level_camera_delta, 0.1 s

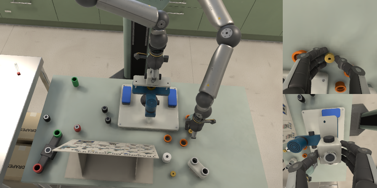R 101 918 706, 0 100 -1, 3 1 100, 51, tips 0 -35 144, 23 34 147, 0 34 147, -23 34 147. L 322 1164 520, -1 100 0, -5 0 -100, 23, tips 0 20 144, 23 -15 146, 0 -20 147, -23 -16 146. Base. Camera 1182, 4 84 54, 100 -5 0

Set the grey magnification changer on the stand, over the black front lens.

R499507500499500500485t500538485i500476494m500476494r500476494 L499500500500500500485t500496499i500500500m500507498r500500500 B500500500
